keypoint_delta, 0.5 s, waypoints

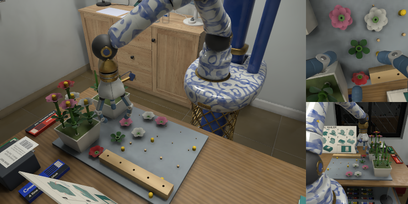R -139 509 614, 1 100 1, 26 1 -97, 68, tips 0 -42 147, 36 21 147, -36 21 147. Base. Camera 1426, 0 60 80, 100 1 0

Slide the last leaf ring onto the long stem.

R495572488497500502501499494t500500500i501500500m500500500
